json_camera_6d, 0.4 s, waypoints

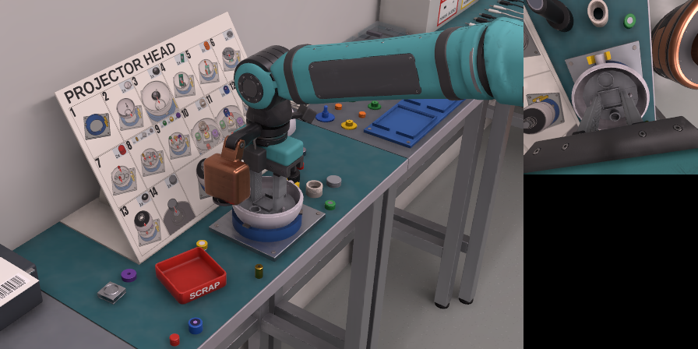R 9 39 1302, 0 84 55, 80 33 -50, 35. Camera 803, 1 -84 -55
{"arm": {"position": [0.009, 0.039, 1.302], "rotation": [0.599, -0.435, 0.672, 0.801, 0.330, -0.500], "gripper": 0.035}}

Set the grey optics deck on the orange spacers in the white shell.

{"arm": {"position": [0.010, 0.040, 1.303], "rotation": [0.599, -0.435, 0.673, 0.801, 0.331, -0.499], "gripper": 0.045}}
